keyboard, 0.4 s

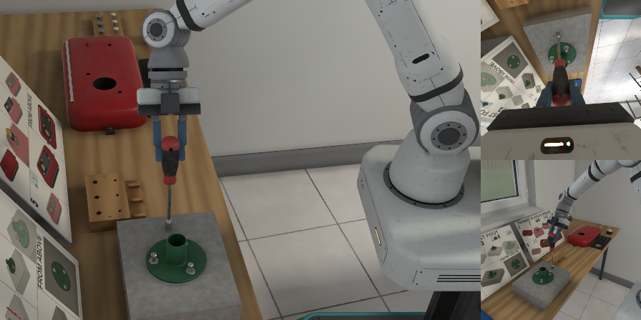R -68 806 1006, 8 85 -52, 99 0 16, 31. Base. Camera 1065, 5 63 78, 100 -7 0

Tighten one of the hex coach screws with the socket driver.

> i15 j2 x31
